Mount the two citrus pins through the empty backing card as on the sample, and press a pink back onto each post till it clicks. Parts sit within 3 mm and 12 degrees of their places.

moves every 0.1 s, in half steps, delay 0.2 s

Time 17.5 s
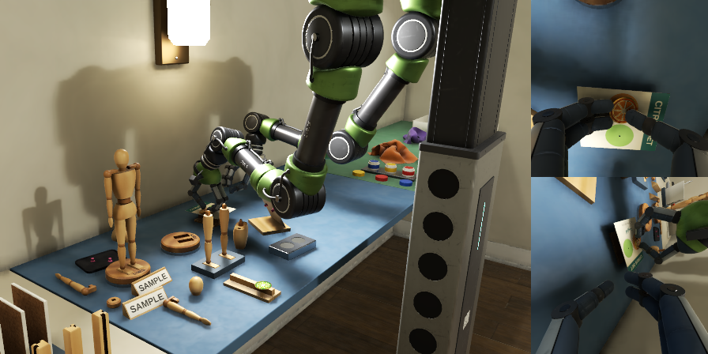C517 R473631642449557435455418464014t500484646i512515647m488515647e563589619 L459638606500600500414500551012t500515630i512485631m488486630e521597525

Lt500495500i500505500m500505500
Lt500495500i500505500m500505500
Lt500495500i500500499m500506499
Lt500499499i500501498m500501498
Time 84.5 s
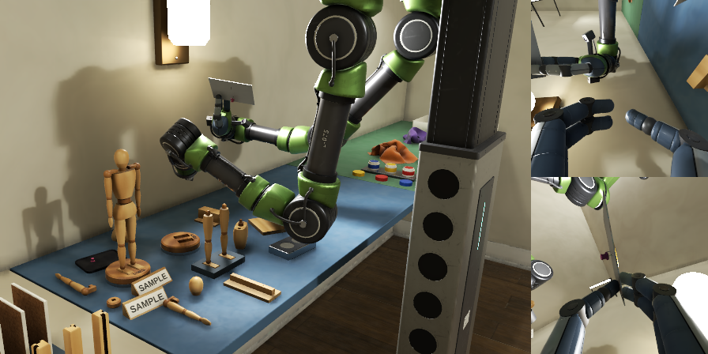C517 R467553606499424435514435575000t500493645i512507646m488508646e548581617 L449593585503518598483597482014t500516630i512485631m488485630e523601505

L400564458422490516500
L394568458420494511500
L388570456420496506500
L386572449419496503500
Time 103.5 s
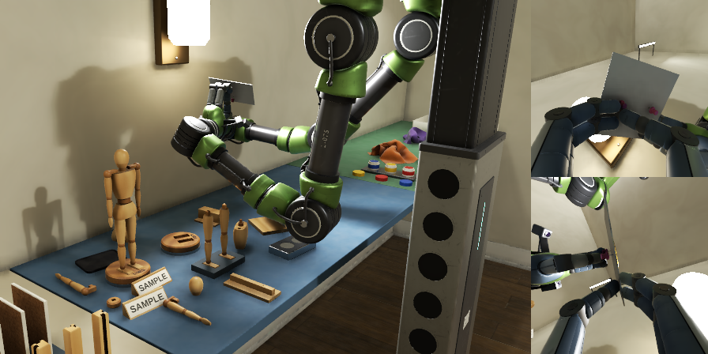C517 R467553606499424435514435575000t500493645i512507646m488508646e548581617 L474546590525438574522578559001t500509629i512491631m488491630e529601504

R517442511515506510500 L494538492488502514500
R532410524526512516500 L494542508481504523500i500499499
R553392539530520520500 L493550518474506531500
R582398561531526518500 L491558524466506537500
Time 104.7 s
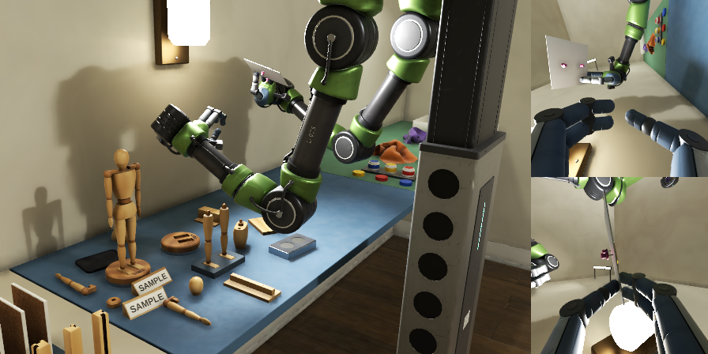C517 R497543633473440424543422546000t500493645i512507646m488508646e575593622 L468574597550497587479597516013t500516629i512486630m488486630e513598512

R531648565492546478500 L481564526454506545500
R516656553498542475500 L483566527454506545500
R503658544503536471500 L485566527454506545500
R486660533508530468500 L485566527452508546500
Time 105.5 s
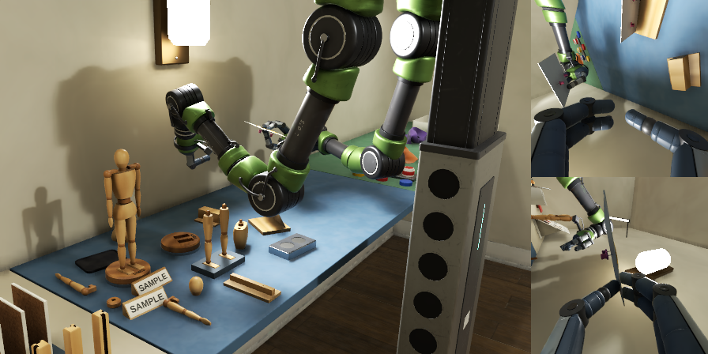C517 R501592652430454446537411528000t500493645i512507646m488508646e589598612 L462598606541562566434571474013t500516629i512486630m488486630e508594526

R409630481532486462500 L492552516448508540500
R389608465535474461500 L490546515447506539500
R375586450535466464500 L491544514447506539500
R365554431533460470500 L490538512450506539500
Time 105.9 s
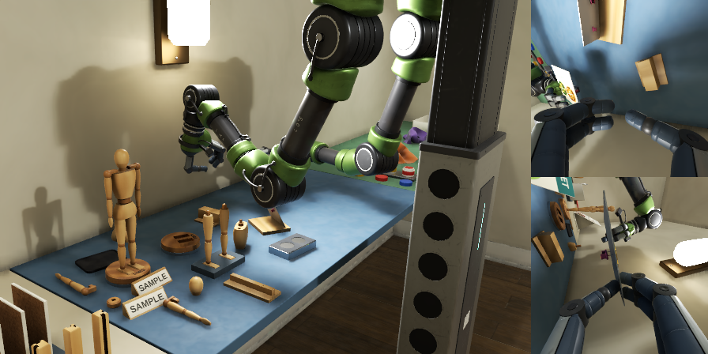C517 R489616651424478438517403514000t500493645i512507646m488508646e580595619 L460608609527586544419545461013t500516629i512486630m488486630e510591534

R363530417531458476500 L492536509451506537500
R375506409525460482500 L494532508456506534500
R394496412520464485500t500505498i500497498m500495498 L495530506463504529500
R427504428512474489500 L495526506469504524500
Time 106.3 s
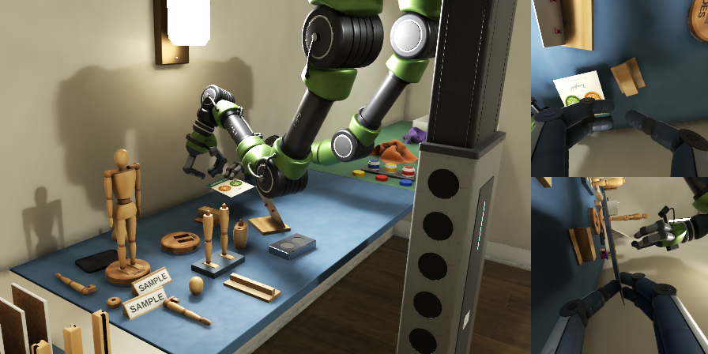C517 R467626641438501421500400499000t500493645i512507646m488508646e560584627 L458615610508598516412515456013t500516629i512486630m488486630e512589541

R456518453505484494500 L497522503477504518500
R481522476503492497500 L499514502485504511500
hold
hold
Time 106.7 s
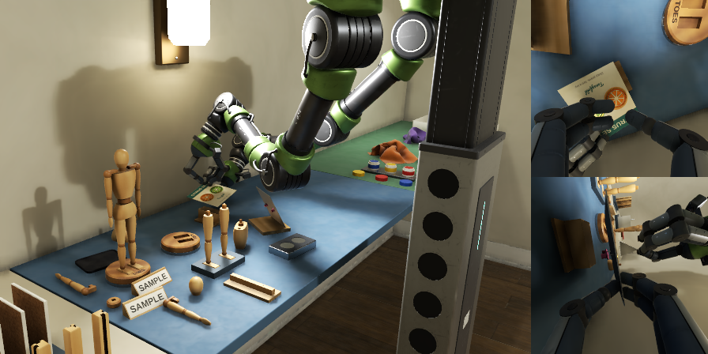C517 R456628630451510413495400492000t500493645i512507646m488508646e548575629 L457620611496600499410496457013t500516629i512486630m488486630e514587545

R501498496
hold
hold
hold
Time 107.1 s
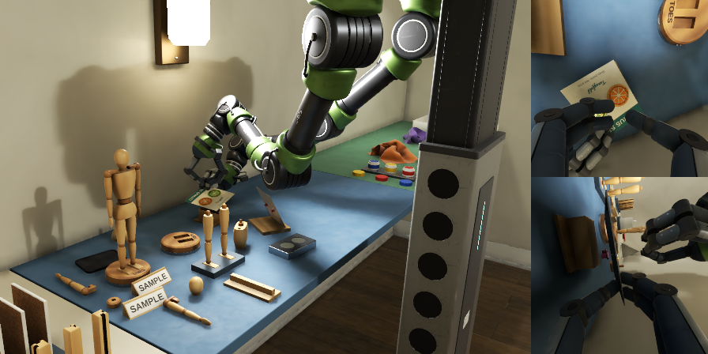C517 R455629629452510413495401491000t500493645i512507646m488508646e547574629 L457620611494600497410494458013t500516629i512486630m488486630e514587545

hold
hold
hold
L500498497
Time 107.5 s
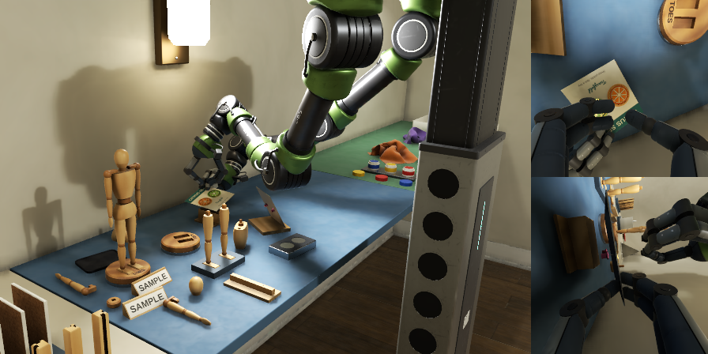C517 R455629629452510413495401491000t500493645i512507646m488508646e547574629 L457620611494600497410494458013t500516629i512486630m488486630e514587545

hold
hold
R504508498500502500500 L500506497t500499500
R506520499 L500514497
R506530499501504498500 L500526497
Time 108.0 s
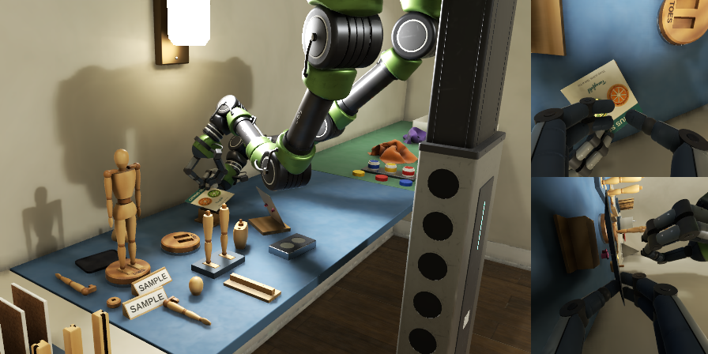C517 R455629629452510413495401491000t500493645i512507646m488508646e547574629 L456620611494600497410494458013t500516629i512486630m488486630e514587545

R504532498505502497500 L501534498i500501500m500501500
R504528498515500492500 L501540498
R504520501523500488500 L501542498
R504514501527500486500 L501538498t500497500i500503500m500503500
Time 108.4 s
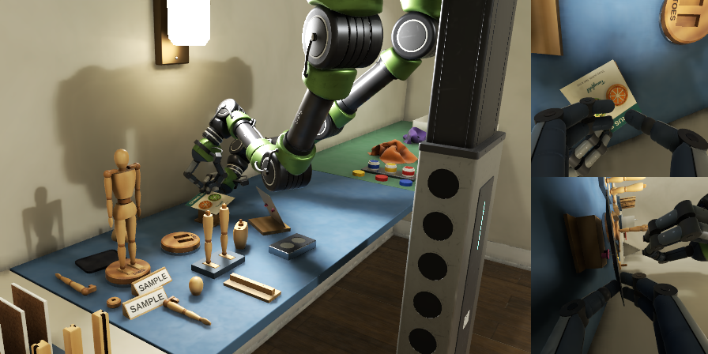C517 R455634629451512414494401490000t500493645i512507646m488508646e545573630 L456625611494600497410494458012t500515629i512486630m488486630e514588544

R506510499524500486500 L501532498t500499500i500501500m500501500
hold
R501502498 L501510498t500499500m500501500
hold
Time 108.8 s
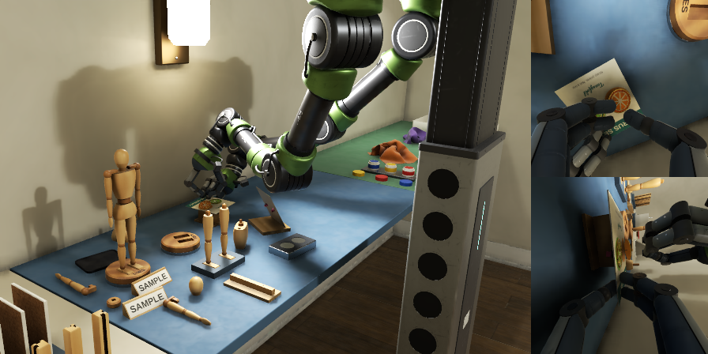C517 R456637630452527416487404477000t500493645i512508646m488508646e548577626 L456631611494600497410494458008t500513629i512488630m488488630e515588544

hold
Li500501500
R503498497
hold
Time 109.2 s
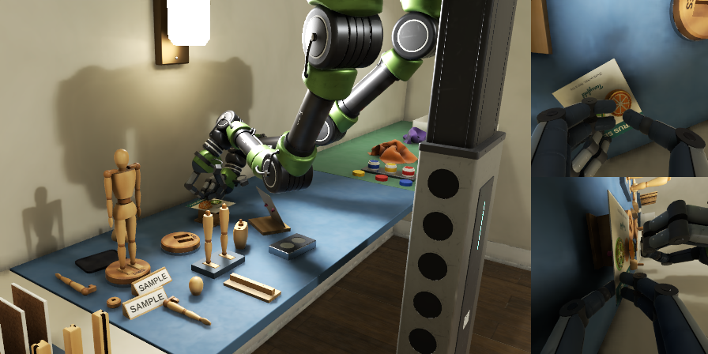C517 R456638630453529417485404475000t500493645i512508646m488508646e548577626 L456632611494600497410494458007t500512629i512487630m488489630e515588544

hold
hold
L496510492
L493520489
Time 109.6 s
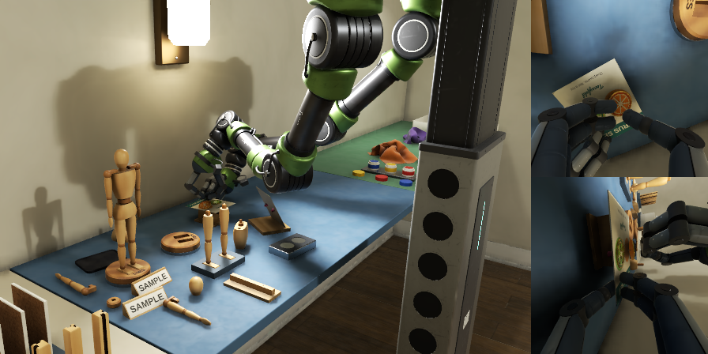C517 R456638630453529417485404475000t500493645i512508646m488508646e548577626 L456632611494600497410494458007t500512629i512488630m488489630e515588544

L495526491
L500520497
L502512501502510501500
L503508503502520501500
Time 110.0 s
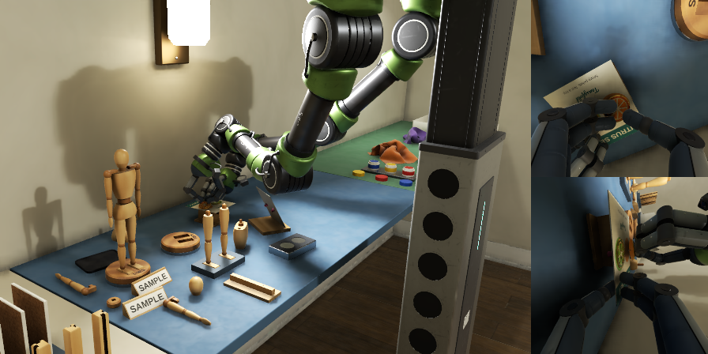C517 R456638630453529417485404475000t500493645i512508646m488508646e548577626 L456635610494600497410494458007t500512629i512488630m488489630e515589543

L503504500500530500500
L503504500500532500500
L501504498500534500500i500501501
L501506498500532500500m500500501
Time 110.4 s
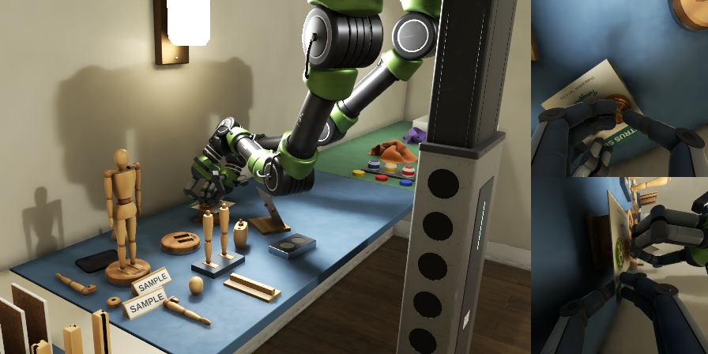C517 R456638630453529417485404475000t500493645i512508646m488508646e548577626 L456636611494600498405494470006t500512629i512489630m488489630e516590541

L501508498500524500500
L503512497m500499501
L503516497t500500501
L503518497i500499501
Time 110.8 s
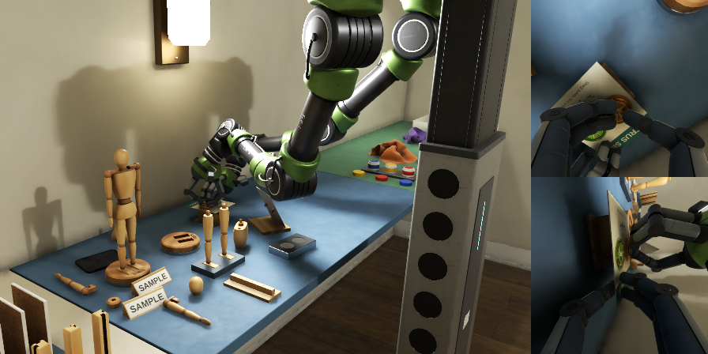C517 R456638630453529417485404475000t500493645i512508646m488508646e548577626 L456637611494600499401494484006t500512629i512490630m488490630e517591538

L504520495
L502524494
L502528494
L502532494i500498502m500498503
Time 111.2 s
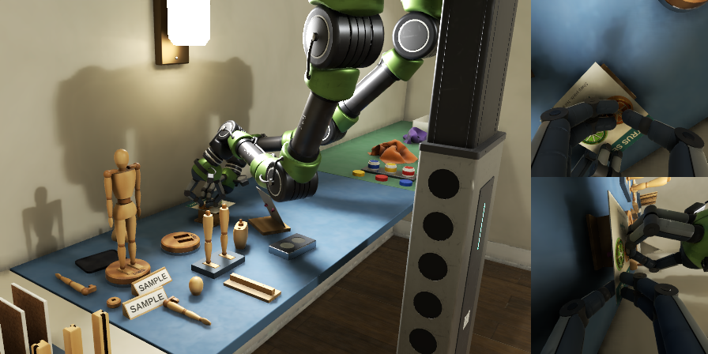C517 R456638630453529417486404475000t500493645i512508646m488507646e548576626 L456638611493600500401493485004t500511629i512491630m488490629e517592538

Li500497503
L505530494498500499500i500496504
Lt500503504i500495504m500496504
Lm500495505
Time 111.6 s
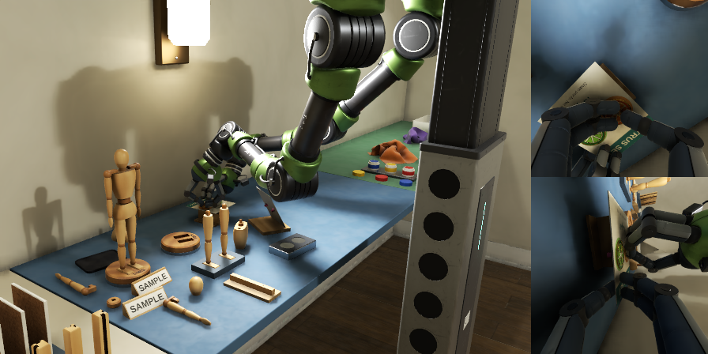C517 R456638630453529417486404475000t500493645i512508646m488507646e547576626 L456638611493600500401493485001t500510627i512492628m488492628e517592538

Lt500504504i500494505m500494505
Rm500497499 Lt500505505i500493505
Li500493506m500493506
Lt500506506i500492506m500492506
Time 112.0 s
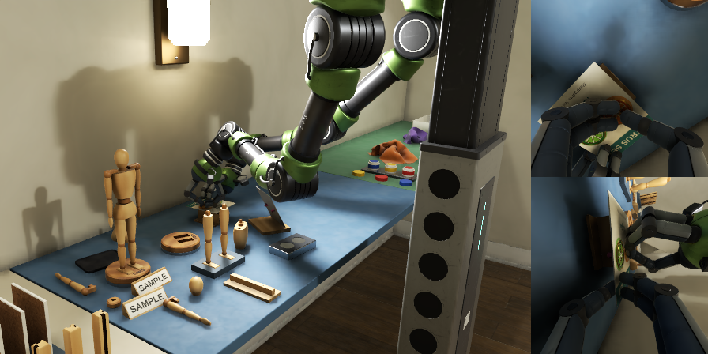C517 R456638630453529417486404475000t500493645i512508646m488507646e547576626 L456638611493600500401493485001t500510627i512492628m488492628e517592538

Li500492506m500492507
Lt500507506i500491507m500491507
hold
Lt500508506i500491507m500491507
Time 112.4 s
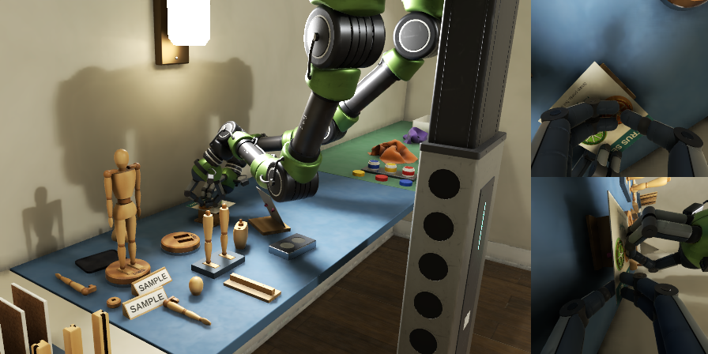C517 R456638630453529417486404475000t500493645i512508646m488508646e547576626 L456638611493600500401493485002t500510628i512491629m488491629e517592538

Lm500490506
Lt500508506i500490506m500490506
Lt500509506i500490506m500490506
hold
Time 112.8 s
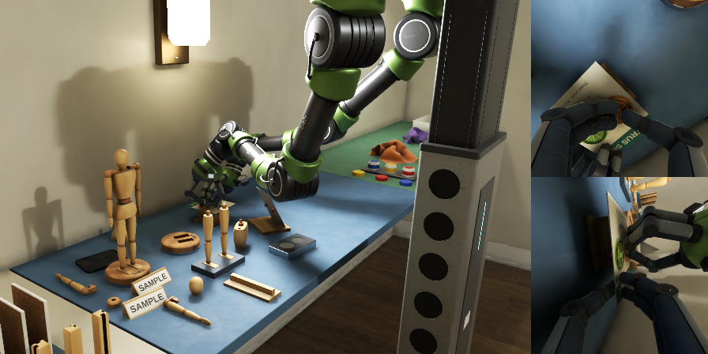C517 R456638630453529417486404475000t500493645i512508646m488508646e547576626 L456638611493600500401493485004t500510629i512490630m488490630e517592538

Lt500509506i500491506m500491506
hold
Lm500492506
Li500492506
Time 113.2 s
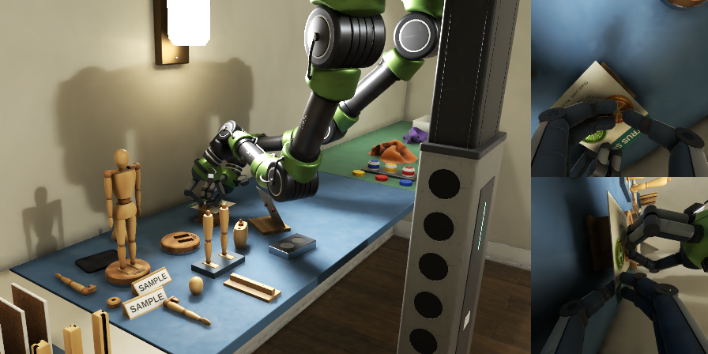C517 R456638630453529417486404475000t500493645i512508646m488508646e547576626 L456638611493600500401493485007t500512630i512488630m488488630e517592538

hold
hold
hold
Lm500493506
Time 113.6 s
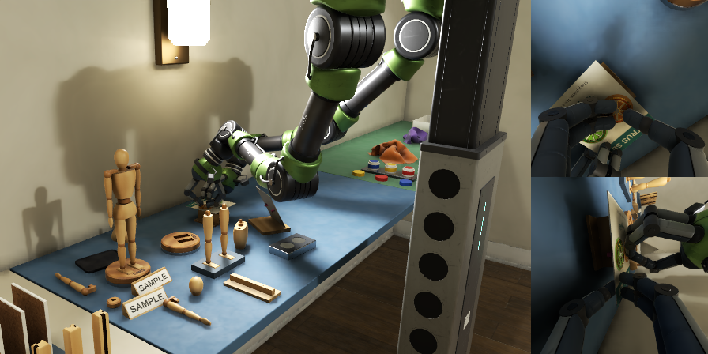C517 R456638630453529417486404475000t500493645i512508646m488508646e547576626 L456638611492600500401493485007t500513630i512488631m488488631e517592538

Rt500506497 L505532491t500510505i500489506m500489506
L504518493t500511505i500488506
L501496496t500512504m500488505
L501472496498498499500i500488505m500488505
L501448498498494499500t500504501
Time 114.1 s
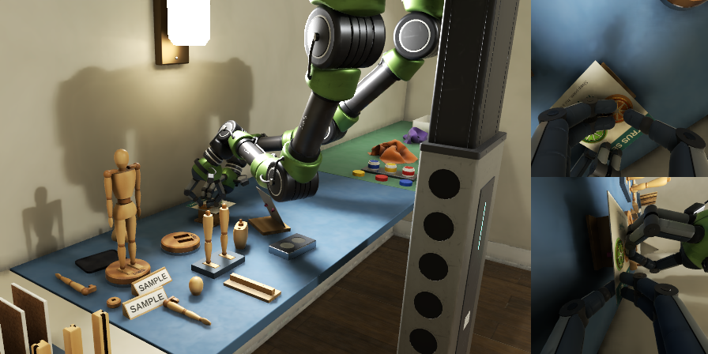C517 R456638630453529417486404475000t500493645i512508646m488508646e547576626 L456637611493600500401493485013t500516631i512486631m488487631e517592538

R501492498493500505500 L506432502500478500500t500497498i500495502m500495502
R504486495487500510500 L509432508500462500500t500493497i500505497m500505497
R502480494478502513500 L514446512500456500500t500493496i500508495m500508495
R498476490474502515500 L511462515499458502500i500508496m500508496
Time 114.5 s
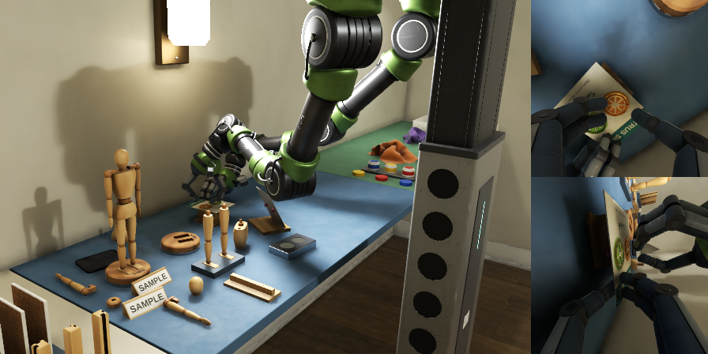C517 R456638630452527416486404477000t500493645i512508646m488508646e547576627 L456630611494600499402494479028t500522633i512477636m488477636e516590541

R487478478 L511478512500472500500
R477484462491500505500 Li500502499m500502499
R473496454500500500500 L504500501m500501499
R478510455505500497500 L503510497
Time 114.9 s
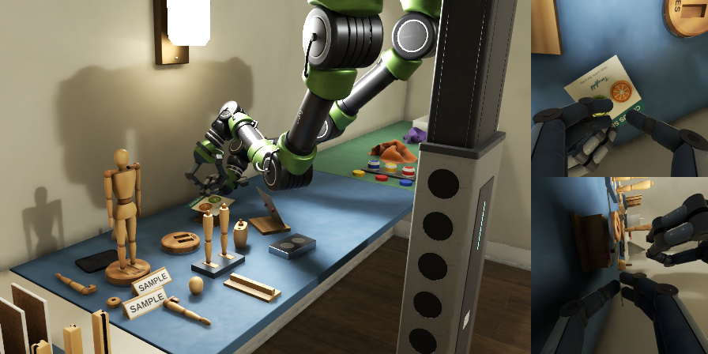C517 R454634628450513414493401489000t500493645i512508646m488508646e546574628 L458624614494600498409493459014t500516629i512485631m488485631e515587546

R484520469 L500520497
R493524484504500498500t500505498i500496499m500495498 L500526497
R499520494509500495500 L501528498
R506510499518500491500 L501526498
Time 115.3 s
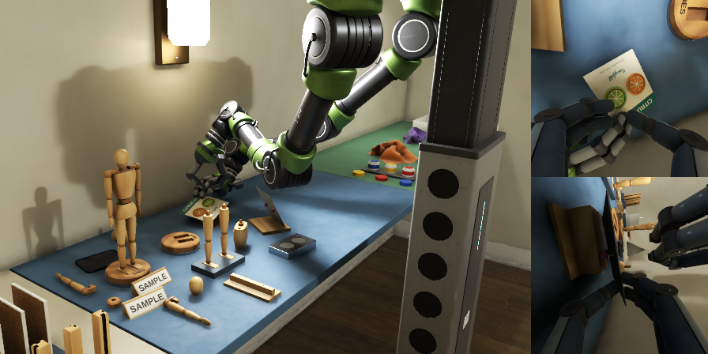C517 R450636622451515414492401487000t500494644i512508646m488509646e543573626 L458626614494600498410494458014t500516629i512485631m488485631e515587546

R506504499522500490500 L501524498500500500500
R506500499519500490500 L501520498
R503498500514500493500i500493497m500497499 L501514498
hold
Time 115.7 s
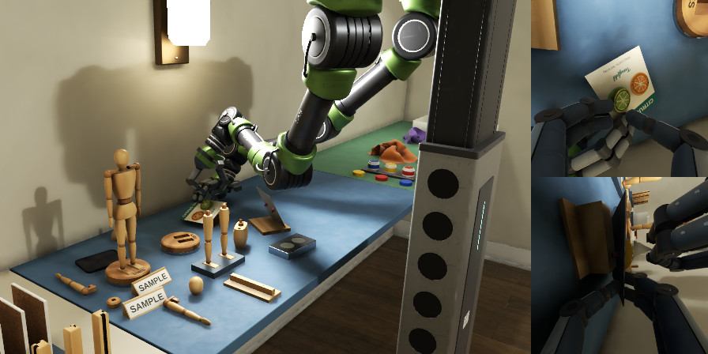C517 R451638622452524416488403479000t500494644i512509647m488507646e545576623 L458630614494600498410494458014t500516629i512485631m488485630e515587545

hold
hold
hold
hold
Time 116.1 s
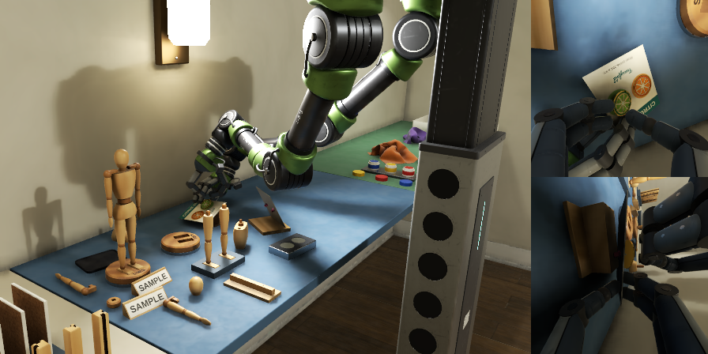C517 R451638622452529417485404475000t500494645i512509647m488507646e546577623 L458632614494600497410494458014t500516629i512485631m488485630e515587545

R503500497
hold
hold
hold
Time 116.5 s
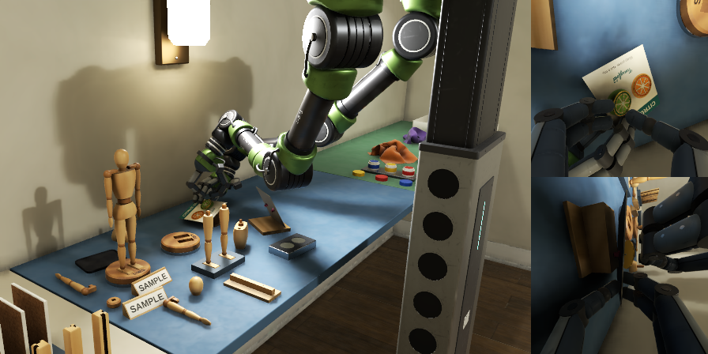C517 R451638622452529417485404475000t500494645i512509647m488507646e546577623 L458632614494600498410494458014t500516629i512485631m488485630e515587545

L495502493t500497500i500504500m500503500
Rt500510496i500488495m500493497 L491504489t500498499i500502499m500501499
Rt500517491i500482491m500488494 L489510488t500494497i500505498m500505498
R504498498499500502500t500520489i500479490m500485493 L492512491t500499499i500501499m500501499
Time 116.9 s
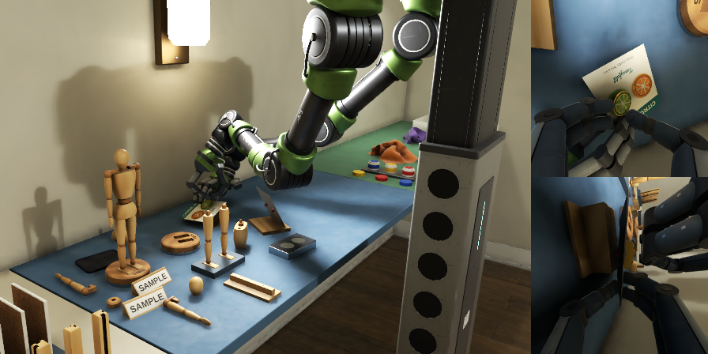C517 R451638622452529417486404475000t500494645i512509647m488507646e546577623 L457632614494600498410494458011t500515629i512487631m488486630e515587545

L498514496t500495497i500504498m500504498
R506500499496500502500 L504514501t500501501i500500501m500499501
L507512504t500497499i500503499m500502499
R504500501496500502500i500479489 L509512505t500502502i500499501m500499501
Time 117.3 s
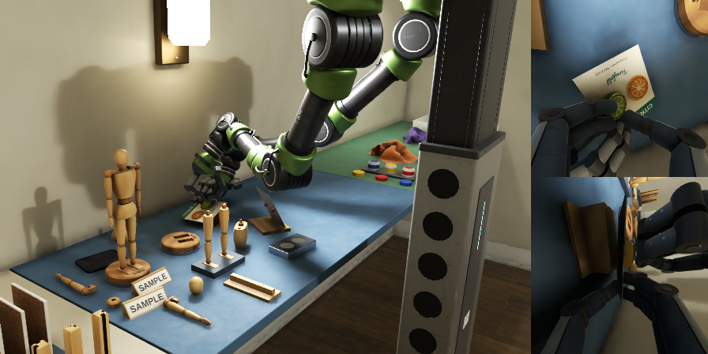C517 R451638622452528417486404475000t500495644i512509646m488506646e546577623 L456634612494600497410494458004t500511627i512490629m488489629e515588545

L509510505t500498499i500502499m500502499
R504500501499500502500 L507508504t500496498i500504499m500504499
Lt500501502i500499502m500500502
R504498498 Li500497502m500498503
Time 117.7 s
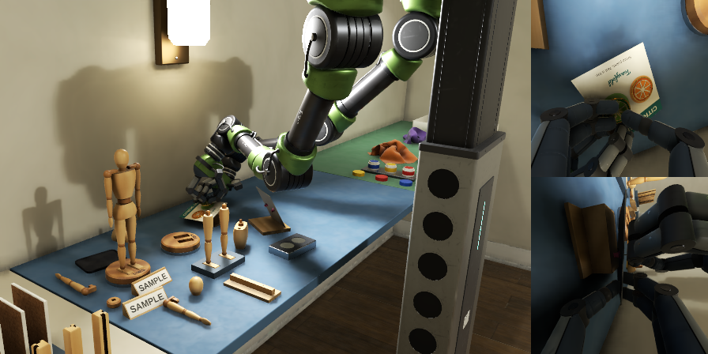C517 R451638623452526416487403478000t500495644i512509646m488506646e545576624 L457636613494600498410494458003t500510627i512491629m488490629e515588545

hold
Lt500503502i500496502m500497503
Li500496502m500497502
Lm500496502
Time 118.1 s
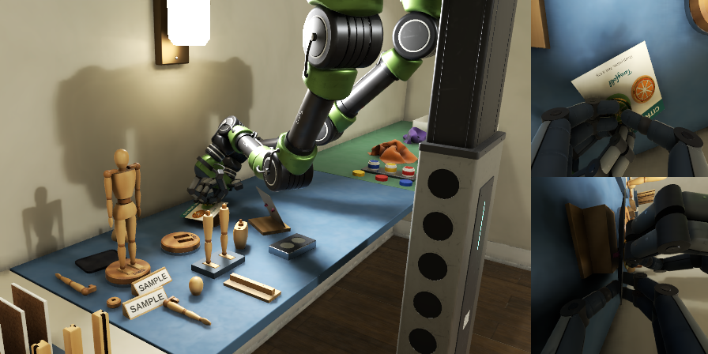C517 R451638623452526416487403478000t500495644i512509646m488506646e545576624 L458636614494600498410494458003t500511629i512490630m488491630e515587545

hold
hold
L501504498500510500500
L501504498500522500500
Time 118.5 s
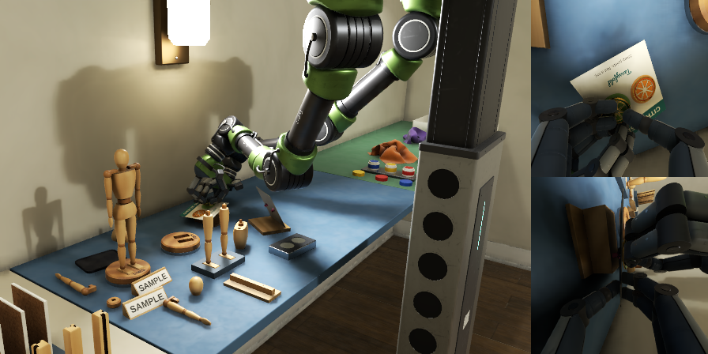C517 R451638623452526416487403478000t500495644i512508646m488506646e545576624 L458636614494600498410494458007t500513630i512488631m488489631e515587545

L501506498500532500500
L503508497499534502500
L503512497499526502500
L504516495t500500499m500497502
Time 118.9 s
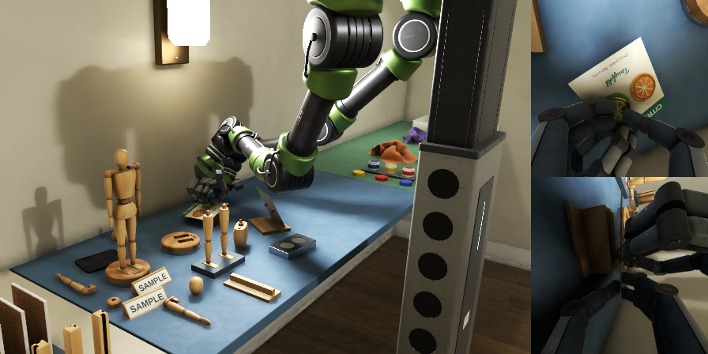C517 R451638623452526416487403478000t500495644i512508646m488506646e546576624 L457636614494600498405494468007t500513630i512488631m488489631e516589543

L504520495i500500501
L505522494
L504524493
L504526493
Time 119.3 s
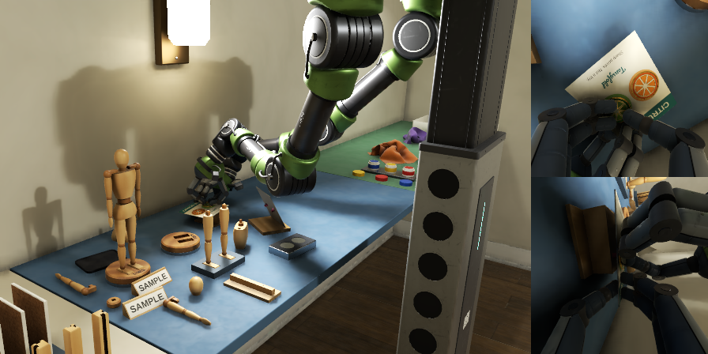C517 R452638623452526416487403478000t500494644i512508646m488507646e546576624 L458638614493600499403493477007t500513629i512489630m488490630e517590541

L502530491i500499503
L502534491t500499500i500499501m500499501
L502534491498500499500t500497499i500501500m500501500
Lt500496498i500502500m500502500
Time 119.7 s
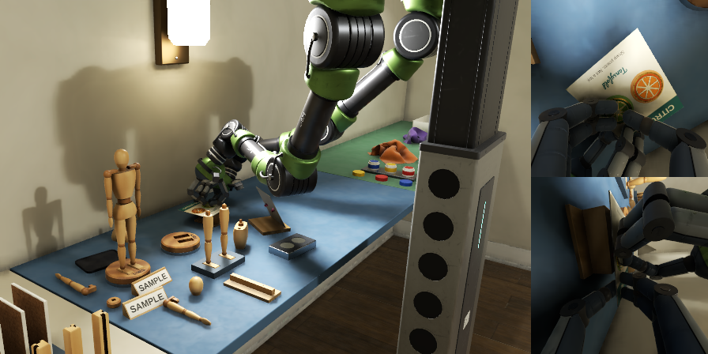C517 R452638623452526416487403478000t500494645i512507646m488507646e545576624 L458638614493600499403493477006t500512628i512490629m488490629e517590541

Lt500496499m500502501
L505530491i500500502
Ri500482491m500484492
Lt500501503i500498504m500498504
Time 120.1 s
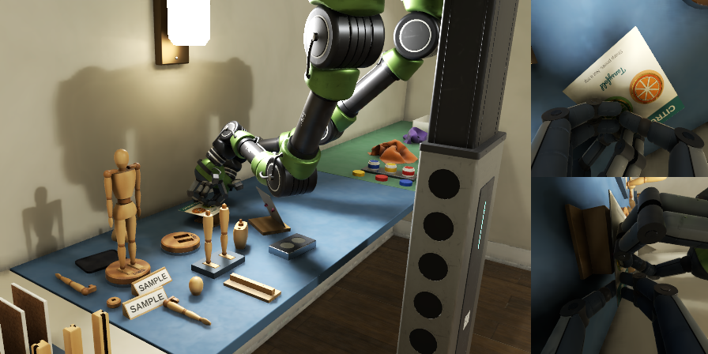C517 R452638623452526416487403478000t500494645i512507646m488507646e545576624 L458639614493600500403493477000t500507624i512495625m488495625e517590541

Lt500502504i500497504m500497504
Lt500503504m500496504
Lt500504505i500496505m500495505
Lt500505505i500495505
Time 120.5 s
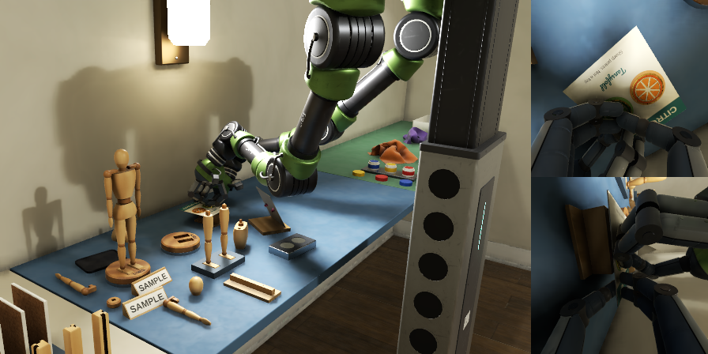C517 R452638623452526416487403478000t500494645i512507646m488507646e545576624 L458639614493600500403493477000t500506624i512495625m488496625e517590541

hold
Lm500494505
L502516494t500506505i500494505
L501496496t500509505i500491505m500491505
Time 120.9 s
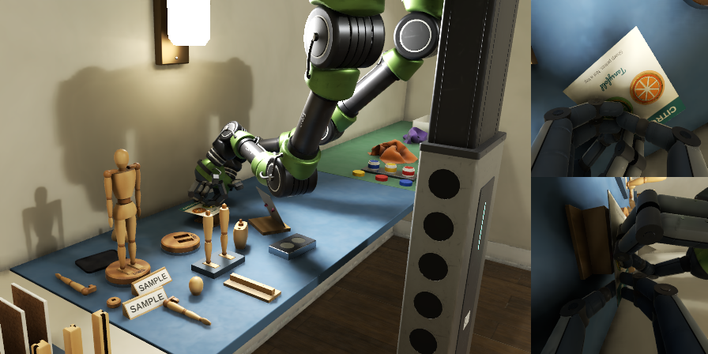C517 R452638623452526416487403478000t500494645i512507646m488507646e545576624 L458639614493600500403493477000t500506624i512495625m488496625e517590541

L500480497t500512505i500488505m500488505
L500468497t500511504i500488504m500488504
L501460498t500507502i500490503m500489503
L504456498m500493502
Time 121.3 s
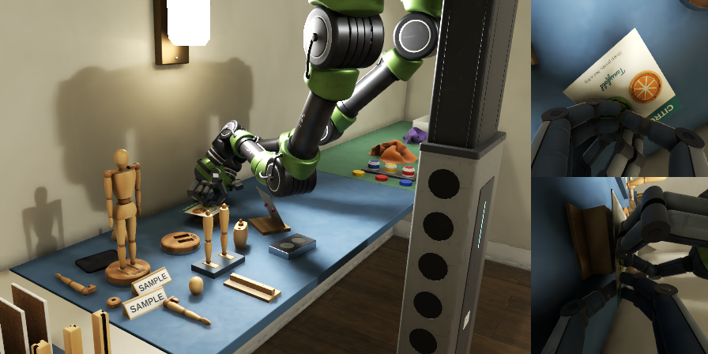C517 R451639623452526416487403478000t500494645i512508646m488506646e545576624 L457638614494600499403493477009t500514628i512488629m488489629e517590541

L503464497i500498501m500498501
L501476498
Ri500480490 Li500501500
hold
